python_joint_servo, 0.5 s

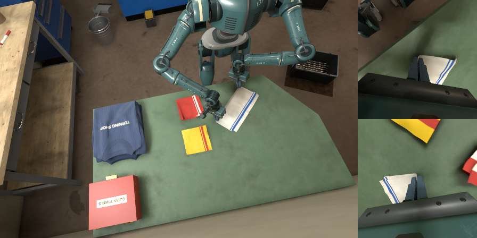R joints 67 47 -92 97 68 -60 -79, 485 -185 820, 19 18 -97, -69 -67 -26, 3. L joints 71 7 -109 113 57 -92 66, 292 9 821, 19 18 -97, 69 67 26, 2. Torso joints 422. Base. Camera 875 -401 1843, -39 -1 -92, 17 98 -8
right.servo_j([1.172, 0.813, -1.601, 1.698, 1.193, -1.039, -1.382])
right.gripper.move(0.003)
left.servo_j([1.243, 0.131, -1.909, 1.966, 1.001, -1.605, 1.151])
left.gripper.move(0.002)
torso.move(0.422)
base.move(0.000, 0.000, 0.000)

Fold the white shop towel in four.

right.servo_j([1.170, 0.819, -1.602, 1.703, 1.192, -1.037, -1.382])
right.gripper.move(0.006)
left.servo_j([1.239, 0.127, -1.909, 1.964, 1.000, -1.606, 1.158])
left.gripper.move(0.000)
